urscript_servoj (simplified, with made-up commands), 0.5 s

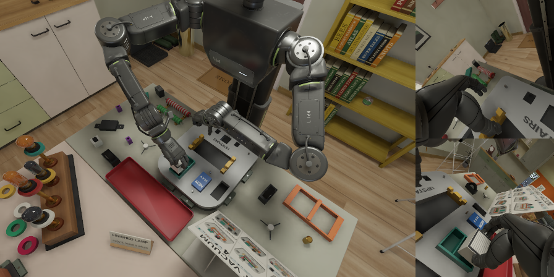R joints 87 25 -113 99 100 -31 -26, 445 29 129, 0 0 -100, 1 100 0, 41, tips 13 13 104, 20 66 105, 5 66 105, -8 35 47, -18 35 43. L joints 56 39 -89 132 65 -56 -16, 262 -2 127, 0 -1 -100, 26 96 -1, 64, tips 13 -1 104, 20 -77 105, 6 -77 105, -8 -34 55, -18 -33 50. Torso joints 813. Base. Camera 687 332 813, -46 -34 -82, -64 77 4
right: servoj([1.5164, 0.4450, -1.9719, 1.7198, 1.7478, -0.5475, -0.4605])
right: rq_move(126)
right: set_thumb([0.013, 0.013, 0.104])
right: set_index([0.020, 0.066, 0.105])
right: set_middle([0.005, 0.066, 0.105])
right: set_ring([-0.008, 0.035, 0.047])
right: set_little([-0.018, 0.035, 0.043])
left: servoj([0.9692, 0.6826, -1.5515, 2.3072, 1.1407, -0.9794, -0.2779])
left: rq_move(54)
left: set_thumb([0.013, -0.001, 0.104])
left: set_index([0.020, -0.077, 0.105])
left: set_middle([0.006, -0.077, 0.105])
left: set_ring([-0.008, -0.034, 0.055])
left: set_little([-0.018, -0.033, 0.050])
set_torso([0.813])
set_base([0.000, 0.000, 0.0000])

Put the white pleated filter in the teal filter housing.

right: servoj([1.5042, 0.4341, -1.9812, 1.6985, 1.7658, -0.5388, -0.4936])
right: rq_move(171)
right: set_thumb([0.014, 0.029, 0.101])
right: set_index([0.019, 0.058, 0.104])
right: set_middle([0.005, 0.056, 0.103])
right: set_ring([-0.008, 0.036, 0.047])
right: set_little([-0.018, 0.034, 0.044])
left: servoj([0.9667, 0.6829, -1.5531, 2.3042, 1.1395, -0.9764, -0.2811])
left: rq_move(55)
left: set_index([0.020, -0.078, 0.105])
left: set_ring([-0.009, -0.034, 0.055])
left: set_little([-0.018, -0.033, 0.049])
set_torso([0.814])
